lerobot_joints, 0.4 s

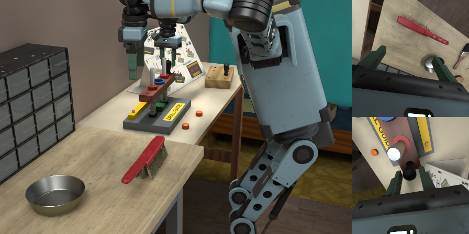R joints 120 62 -101 122 93 -85 169, 406 -278 205, -1 1 -100, 95 -32 -1, 40. L joints 9 123 22 101 123 -91 21, 409 438 405, 0 0 -100, 0 100 0, 110. Torso joints 455. Base. Camera 181 1633 786, 9 -91 -40, -100 -10 0
{"right_j1.pos": 119.9, "right_j2.pos": 61.6, "right_j3.pos": -100.7, "right_j4.pos": 122.4, "right_j5.pos": 93.0, "right_j6.pos": -85.5, "right_j7.pos": 168.9, "right_grip.pos": 37, "left_j1.pos": 8.8, "left_j2.pos": 122.6, "left_j3.pos": 22.3, "left_j4.pos": 101.2, "left_j5.pos": 122.8, "left_j6.pos": -91.0, "left_j7.pos": 21.5, "left_grip.pos": 100, "t1.pos": 454.7, "forward.pos": 0.0, "left.pos": 0.0, "turn_left.pos": 0.0}

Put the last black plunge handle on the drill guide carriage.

{"right_j1.pos": 122.8, "right_j2.pos": 71.1, "right_j3.pos": -97.5, "right_j4.pos": 127.2, "right_j5.pos": 96.1, "right_j6.pos": -90.9, "right_j7.pos": 152.3, "right_grip.pos": 37, "left_j1.pos": 8.8, "left_j2.pos": 122.6, "left_j3.pos": 22.3, "left_j4.pos": 101.3, "left_j5.pos": 122.8, "left_j6.pos": -91.0, "left_j7.pos": 21.6, "left_grip.pos": 100, "t1.pos": 454.7, "forward.pos": -0.1, "left.pos": -0.1, "turn_left.pos": 0.0}
